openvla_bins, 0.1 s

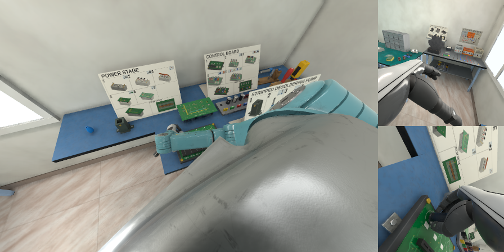R -51 55 710, 46 34 82, -30 -81 50, 21, tips 14 29 124, 21 64 124, 4 67 126. L -478 147 219, -60 -3 80, 62 -65 44, 96, tips 15 12 123, 21 -106 124, 4 -106 125. Base. Head -44 56. Camera 1448, 0 -56 -83

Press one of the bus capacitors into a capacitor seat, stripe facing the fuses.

128 128 128 128 128 128 18 128 128 128 128 128 128 128 128 128 128 128 128 128 128 128 255 128 128 128 128 128 128 128 128 128 128 128 128 128 128
